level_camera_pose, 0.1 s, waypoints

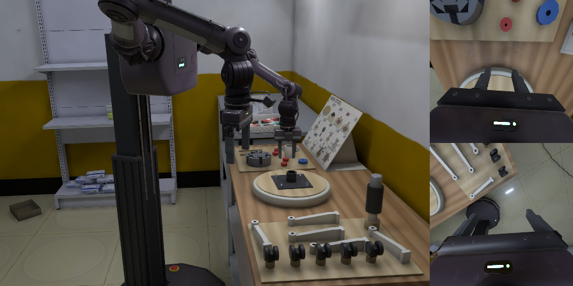R 52 356 1043, 0 100 0, -39 0 -92, 110. L 294 597 1681, 0 100 0, 100 0 -3, 47. Base. Camera 693, -1 30 95, 100 3 0
R513589511500600500461500408110 L573649670500600500600500497047 B500500500

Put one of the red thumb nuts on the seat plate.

L575657691499600500585500553047
